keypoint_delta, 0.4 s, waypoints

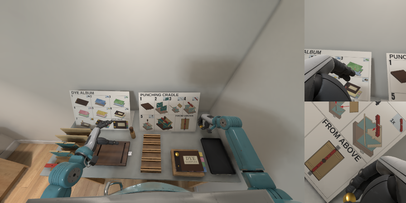R 336 609 363, 0 100 -1, -14 1 99, 13, tips 15 32 124, 24 60 126, 6 60 125. L -202 486 253, 58 63 51, 42 31 -85, 96, tips 15 12 123, 21 -106 124, 4 -106 125. Base. Camera 716, 0 72 70, 100 0 0

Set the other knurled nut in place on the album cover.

R500500500498500513501500488t501511497i499495498m500494498 L500500500 B497557439
